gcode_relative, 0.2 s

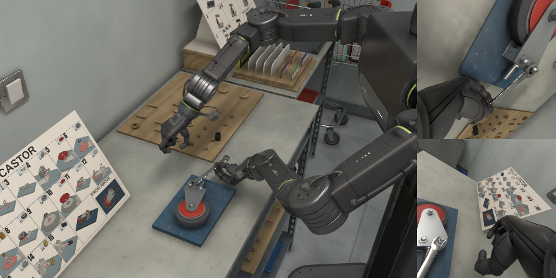R 626 -82 141, 0 0 -100, 90 43 0, 15, tips 14 20 91, 14 59 91, 5 36 62, -9 34 56, -18 33 50. L 503 -99 66, 71 -71 1, 1 2 100, 0, tips 13 -36 104, 20 -48 105, 6 -48 105, -8 -34 48, -18 -34 43. Base. Camera 580 904 938, -4 -79 -61, -100 5 0

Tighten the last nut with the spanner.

T1 G91 G1 X0.0 Y0.0 Z0.0 A0.0 B0.0 C0.0 S15.1
T2 G91 G1 X-8.2 Y-4.0 Z0.5 A0.2 B0.1 C-0.1 S0.5
